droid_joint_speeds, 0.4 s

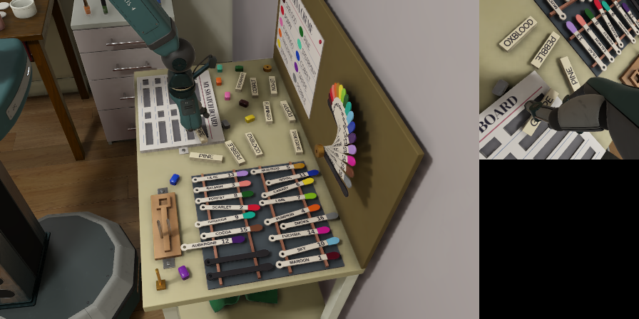R joints -2 42 108 29 82, 531 56 859, -10 59 -80, 14 -79 -60, 0, tips 63 42 115, 21 45 119, 5 40 64. Torso joints 675. Base. Camera 556 -781 1633, 9 66 -75, 99 -12 2

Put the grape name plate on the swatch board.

[0.00, 0.18, -0.05, -0.14, 0.00, 1.00, 0.004, -0.006, 0.001, 0.000, 0.000, 0.000, 0.000, 0.000, 0.000, 0.000, 0.000, 0.000, 0.000]
